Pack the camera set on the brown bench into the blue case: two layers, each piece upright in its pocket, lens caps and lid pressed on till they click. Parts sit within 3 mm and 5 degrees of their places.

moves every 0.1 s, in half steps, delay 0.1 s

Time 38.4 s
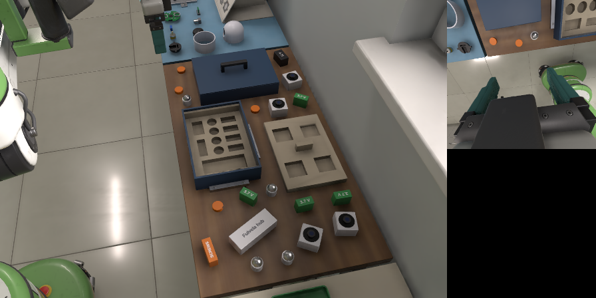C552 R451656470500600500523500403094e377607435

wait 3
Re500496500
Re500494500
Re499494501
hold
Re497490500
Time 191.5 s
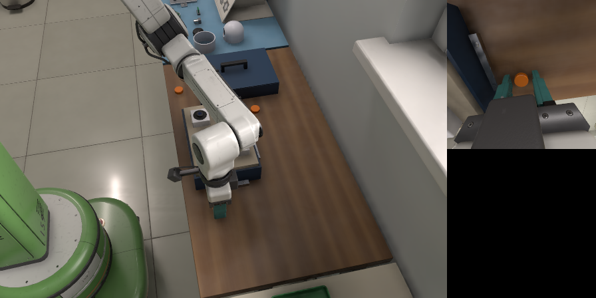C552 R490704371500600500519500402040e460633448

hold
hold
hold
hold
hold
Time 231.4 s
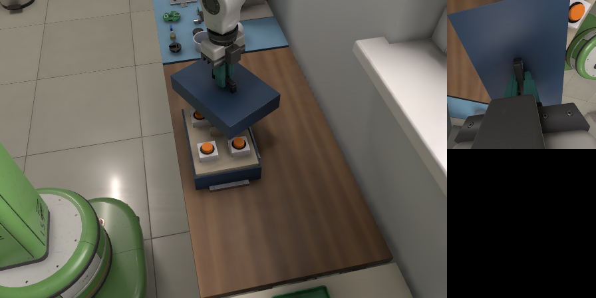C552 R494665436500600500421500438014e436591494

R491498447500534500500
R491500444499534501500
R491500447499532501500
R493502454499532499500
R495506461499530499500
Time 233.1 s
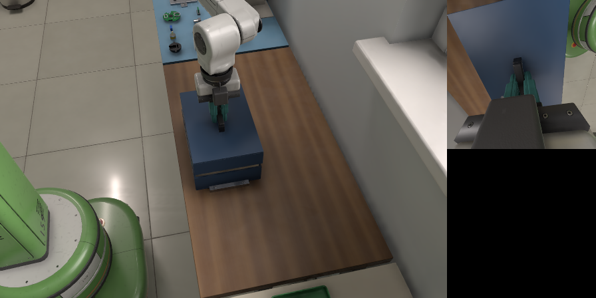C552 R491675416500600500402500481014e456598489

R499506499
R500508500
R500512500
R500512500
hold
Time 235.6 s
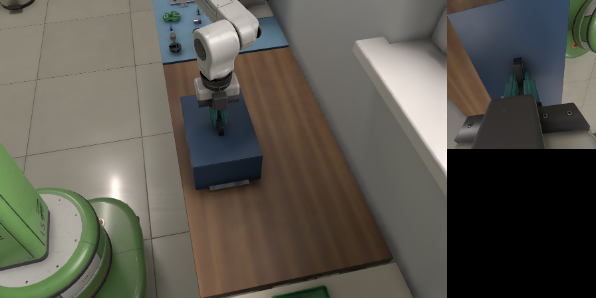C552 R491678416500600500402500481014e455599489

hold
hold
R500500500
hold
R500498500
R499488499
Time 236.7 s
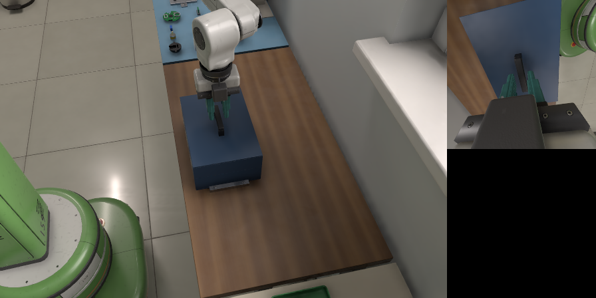C552 R491670416500600500402500482025e456596490

R521448503
R526454504
R524462506
R520470505
R513482501
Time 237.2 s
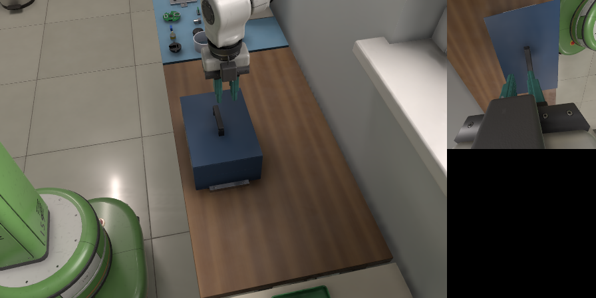C552 R496657417500600500402500482025e461591492

R506494500
hold
hold
hold
hold
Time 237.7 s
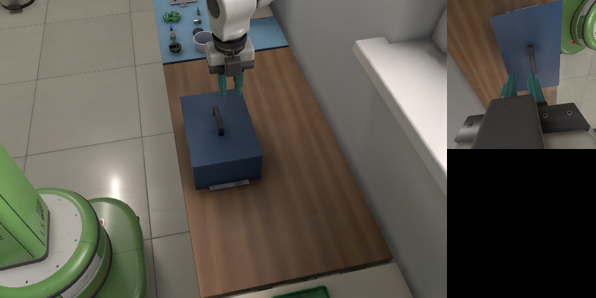C552 R498655418500600500402500482025e462590492

hold
hold
hold
hold
hold
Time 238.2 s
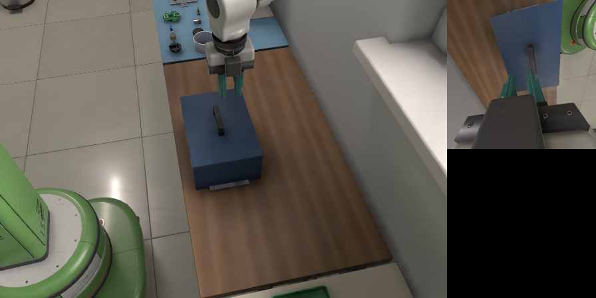C552 R498655418500600500402500482025e462590492

done
